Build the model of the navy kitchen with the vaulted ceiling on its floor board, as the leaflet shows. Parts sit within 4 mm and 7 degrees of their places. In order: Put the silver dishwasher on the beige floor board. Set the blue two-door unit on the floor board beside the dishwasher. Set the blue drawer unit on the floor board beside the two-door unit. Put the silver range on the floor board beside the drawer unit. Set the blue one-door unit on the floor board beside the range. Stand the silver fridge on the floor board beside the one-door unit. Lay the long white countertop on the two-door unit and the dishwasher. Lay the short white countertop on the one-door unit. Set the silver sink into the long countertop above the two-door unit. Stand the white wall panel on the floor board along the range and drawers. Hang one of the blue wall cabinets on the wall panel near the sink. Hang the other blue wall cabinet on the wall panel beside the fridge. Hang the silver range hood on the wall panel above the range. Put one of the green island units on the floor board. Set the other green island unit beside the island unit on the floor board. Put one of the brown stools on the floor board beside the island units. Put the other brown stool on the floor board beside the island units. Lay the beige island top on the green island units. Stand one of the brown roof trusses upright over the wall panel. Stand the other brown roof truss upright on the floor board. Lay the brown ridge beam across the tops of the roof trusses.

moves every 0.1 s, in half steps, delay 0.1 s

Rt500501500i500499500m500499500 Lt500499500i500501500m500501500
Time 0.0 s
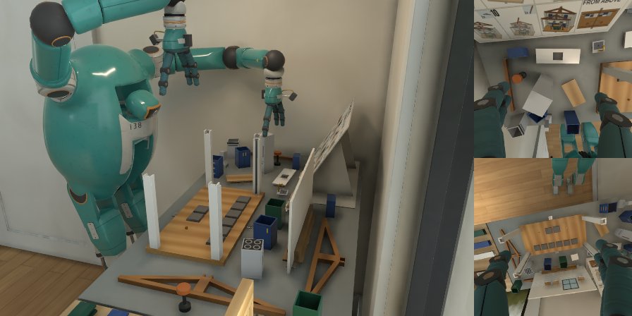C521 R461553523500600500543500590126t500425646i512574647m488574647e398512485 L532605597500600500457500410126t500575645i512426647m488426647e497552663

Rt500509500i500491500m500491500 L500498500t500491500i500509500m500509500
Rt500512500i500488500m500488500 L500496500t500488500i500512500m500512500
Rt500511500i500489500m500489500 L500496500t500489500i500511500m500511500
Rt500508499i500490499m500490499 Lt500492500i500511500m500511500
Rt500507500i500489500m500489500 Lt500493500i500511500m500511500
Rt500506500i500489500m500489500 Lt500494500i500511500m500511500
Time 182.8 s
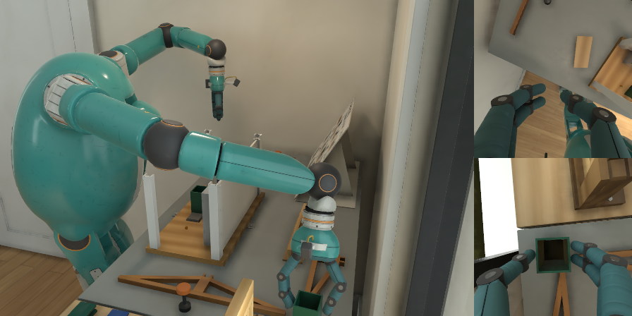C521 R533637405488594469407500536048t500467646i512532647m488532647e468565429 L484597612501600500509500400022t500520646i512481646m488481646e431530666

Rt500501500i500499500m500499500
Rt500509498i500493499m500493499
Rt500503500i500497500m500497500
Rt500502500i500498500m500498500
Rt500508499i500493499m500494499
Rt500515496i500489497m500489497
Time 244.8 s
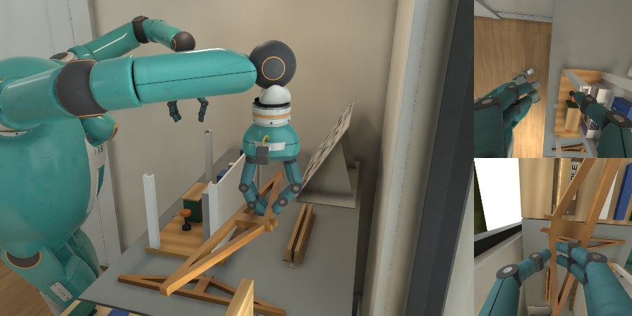C521 R509583397500600501402500520005t500489644i512511646m488511647e435534406 L459588567503600501596498471065t500542646i512459646m488459647e414523627

B479483487
B486489491
B494495496
hold
hold
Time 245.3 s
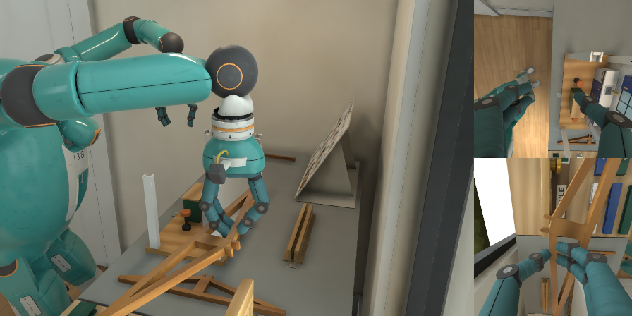C521 R500583387500600501403500523005t500489644i512511646m488511647e426534398 L454588558503600501595498468065t500542646i512459646m488459647e411523620

hold
hold
hold
hold
hold
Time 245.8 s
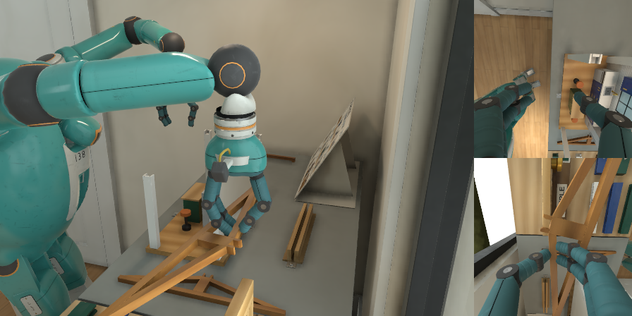C521 R500583387500600500403500523005t500489644i512511646m488511647e426534398 L455588558503600500595498468065t500542646i512459646m488459647e411523620

R504480524495498491500
R507472551489498485500
R503480573488498479500
R500494586486496477500
R496496598485496470500
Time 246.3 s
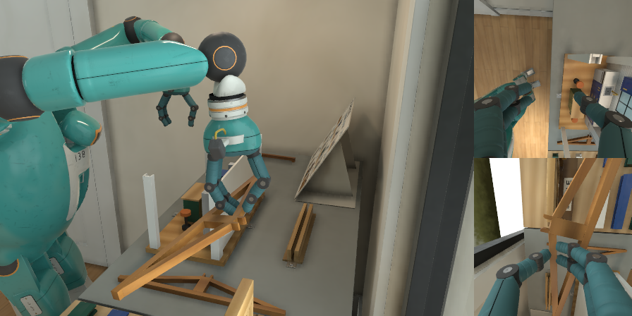C521 R501579401515598491403516520005t500489644i512511646m488511647e419530392 L455588558503600500595498468065t500542646i512459646m488459647e411523620

R497496610483494466500
R497498616483494466500
R496500618485494466500
R496500618485494466500e524490524
R497500614485496466500e535490536
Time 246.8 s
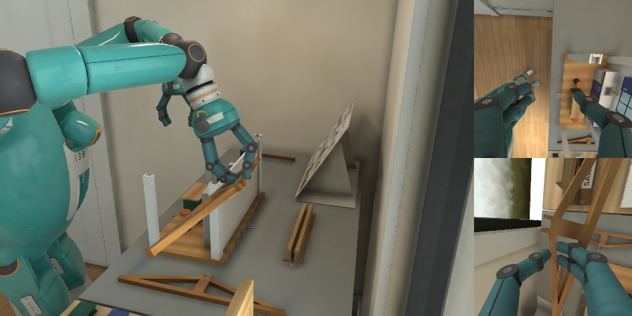C521 R501578431546586478413549510006t500489644i512512646m488511647e419527393 L455588558502600500595498468065t500542646i512459646m488459647e411523620

R499500614483496464500e545496549
R499500614483494464500e554500560
R497500616485494464500e559504572
R497504612485496466500e562510584
R499500614485496464500e561510598
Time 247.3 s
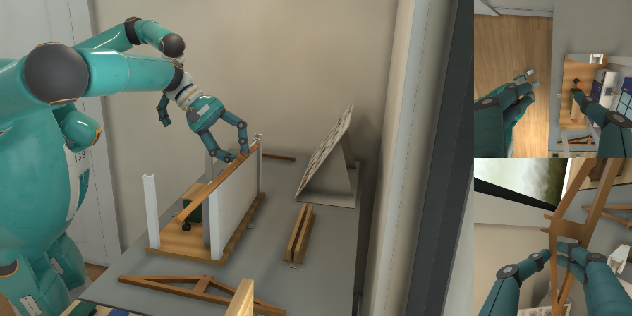C521 R502578462572562469434575497006t500489644i512512646m488511647e434528411 L455588558503600500595498468065t500542646i512459646m488459647e411523620

R499504614486494462500e557516610
R499504612485494464500e547512617
R499502614487496465500e533494636
R499502614488496463500e517478652
R499504614486494462500e502478661
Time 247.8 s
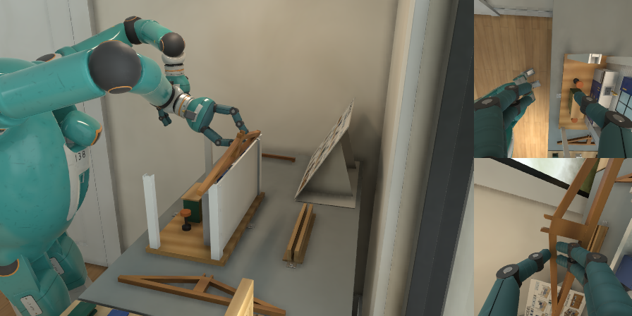C521 R502578493589530466463592484006t500489644i512512646m488511647e445528445 L455588558503600501595498468065t500542646i512459646m488459647e411523620

R499504608487494465500e486486659
R498504598489496469500e473494648
R498510580490496475500e470504624
R499516556494496483500e475514588
R501510532497498490500e481508552
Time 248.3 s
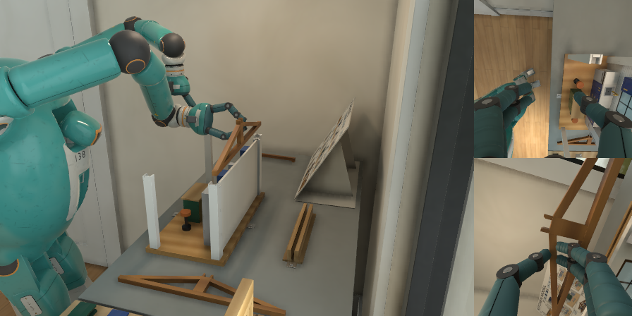C521 R502580517595501469490596474006t500489644i512512646m488511647e440527481 L455588558502600500595498468065t500542646i512459646m488459647e411523620

R501506514e487500529
Re493496511
Rt500519491i500481491m500481490
hold
hold
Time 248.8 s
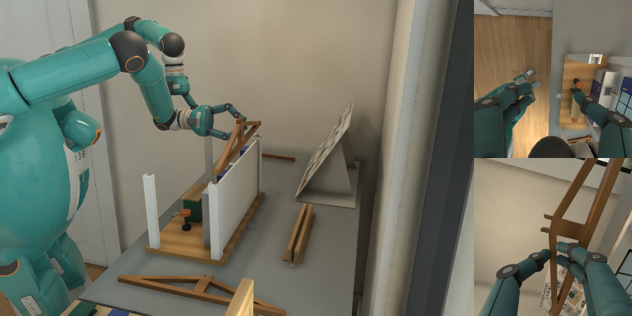C521 R502580519595499469492596473006t500488645i512511646m488510646e438527485 L455588558503600500595498468065t500542646i512459646m488459647e411523620

hold
R500500500
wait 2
R498514502500502502500
R498528504499502506500
R498526504499502506500
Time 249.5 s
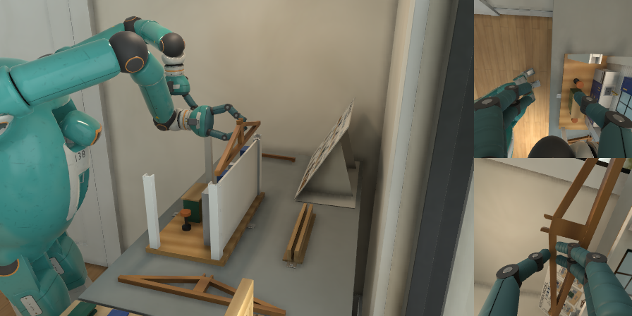C521 R502583519595501468490596473006t500488645i512511646m488510646e438529485 L455588558503600500595498468065t500542646i512459646m488459647e411523620

R500514500
R500510500
R500510498
R499508494
R497504492
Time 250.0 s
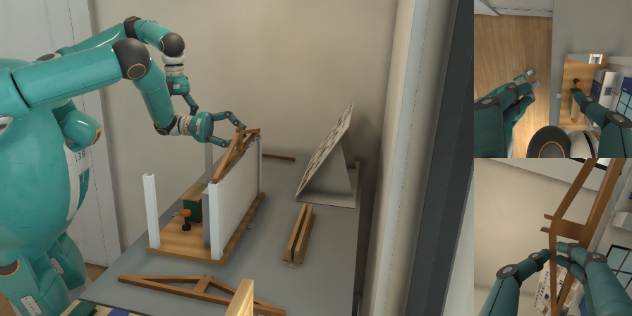C521 R502587519594503467488596473006t500488645i512511646m488510646e439532486 L455588558503600500595498468065t500542646i512459646m488459647e411523620

R497504494
R500506498498500500500
R502510500
R502510502498500502500
R500510502498500502500
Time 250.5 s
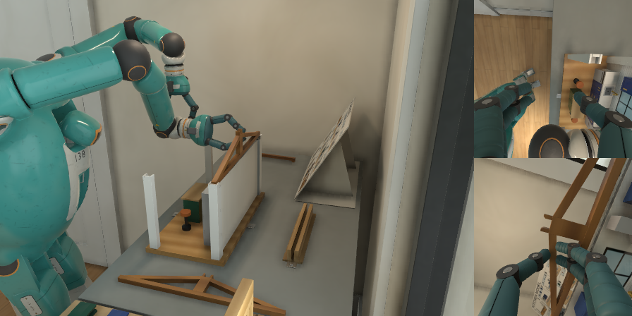C521 R502588518595502467488595472006t500488645i512511646m488510646e439533486 L455588558503600500595498468065t500542646i512459646m488459647e411523620

R500508502t500520490m500482492
R500504502498500500500
hold
R500500500
hold
